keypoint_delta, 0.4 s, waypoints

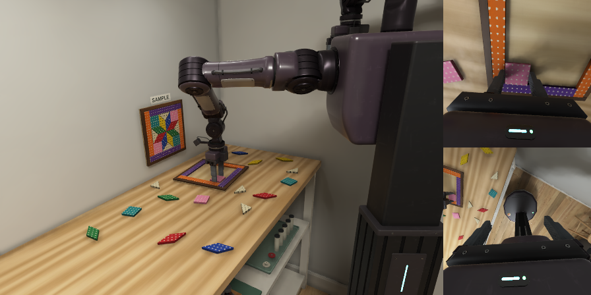R 435 56 1015, 0 100 0, 100 0 -6, 110. L -34 498 1057, 0 100 -1, 46 1 89, 48. Base. Camera 528, -1 33 94, 100 4 0

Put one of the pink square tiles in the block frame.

R500500500 L501502496507500513494499487 B500500500
